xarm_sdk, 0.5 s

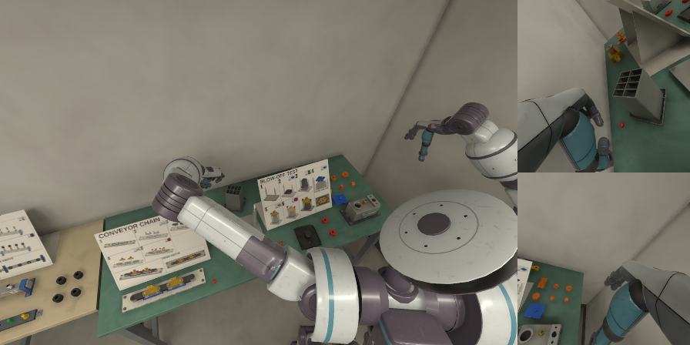R 666 -275 1341, 0 0 -100, 100 0 0, 119, tips 21 -14 152, 30 130 154, 6 130 155. L 690 674 982, 14 17 -98, -69 72 2, 13, tips 24 -35 133, 26 -82 135, 9 -55 93. Base. Camera -167 371 2012, 68 3 -73, 6 -100 1
right.set_servo_cartesian([666.5, -275.0, 1341.2, 180.0, 0.1, 90.0])
right.set_gripper_position(850)
right.move_thumb(21.3, -13.6, 151.9)
right.move_index(30.0, 129.6, 153.6)
right.move_middle(5.7, 130.3, 154.5)
left.set_servo_cartesian([689.8, 673.7, 981.6, 178.7, 12.7, -136.5])
left.set_gripper_position(93)
left.move_thumb(24.0, -34.7, 133.2)
left.move_index(25.7, -81.6, 135.3)
left.move_middle(8.9, -54.7, 93.0)
base.move(0.0, 0.0, 0.0)

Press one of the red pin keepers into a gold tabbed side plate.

right.set_servo_cartesian([666.9, -275.6, 1340.4, 180.0, -0.1, 90.0])
left.set_servo_cartesian([739.6, 639.5, 899.2, 179.5, 12.2, -140.3])
left.set_gripper_position(94)
left.move_thumb(24.0, -34.5, 133.2)
left.move_index(25.5, -81.6, 135.3)
left.move_middle(8.8, -54.8, 92.3)
base.move(-0.1, 0.1, 0.0)
